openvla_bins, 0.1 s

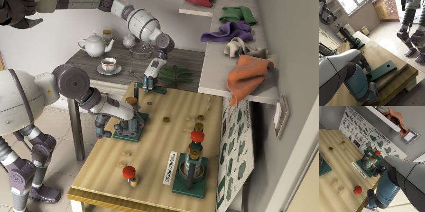R -123 97 899, -3 81 59, 99 -5 13, 29, tips 24 24 134, 25 92 135, 8 54 93. L -46 -89 1538, -6 82 57, 38 -51 77, 25, tips 24 -27 133, 25 -89 135, 8 -54 93. Base. Camera 841, 6 -81 -58

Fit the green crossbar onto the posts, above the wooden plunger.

128 128 128 128 128 128 61 128 128 128 128 128 128 128 128 128 128 128 128 128 128 128 45 128 125 128 128 131 128 128 128 128 128 128 128
